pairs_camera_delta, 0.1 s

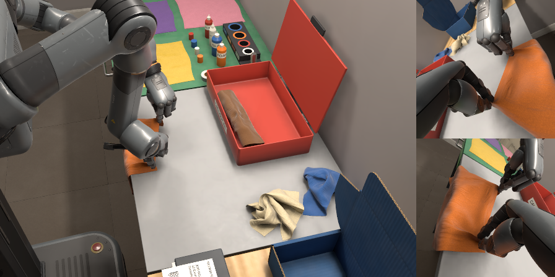R -158 65 1263, -1 70 71, 19 -70 69, 0, tips 14 37 124, 24 50 125, 6 45 63, -14 43 56. L -144 -63 1343, 0 70 72, -61 -57 55, 0, tips 13 -40 124, 24 -48 124, 6 -45 63, -14 -43 56. Base. Camera 971, 1 -69 -72

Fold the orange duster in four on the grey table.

R: position x=+1 y=+1 z=-1 rotation rx=-0.1 ry=-0.1 rz=+0.0 thumb thumb_x=+3 thumb_y=+12 thumb_z=-4 index index_x=-1 index_y=-13 index_z=-6 middle middle_x=+0 middle_y=+0 middle_z=+0 ring ring_x=+0 ring_y=-1 ring_z=+1 | L: position x=+1 y=+0 z=+0 rotation rx=+0.0 ry=+0.3 rz=+0.4 thumb thumb_x=+5 thumb_y=-12 thumb_z=-4 index index_x=-1 index_y=+10 index_z=-4 middle middle_x=+0 middle_y=+0 middle_z=+0 ring ring_x=+0 ring_y=+1 ring_z=+0 | base forward=+0 left=+0 turn_left=+0.0
